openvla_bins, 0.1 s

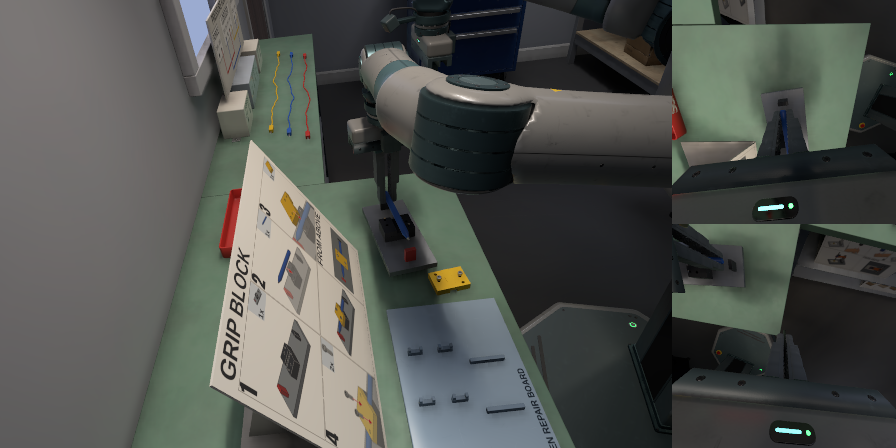R 198 -243 966, 9 77 64, -11 -63 77, 3. L 101 -58 893, 9 76 64, 98 -20 10, 11. Base. Camera 597, -9 -77 -64

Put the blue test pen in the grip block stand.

128 128 128 128 128 128 1 129 130 129 128 128 128 0 128 128 128
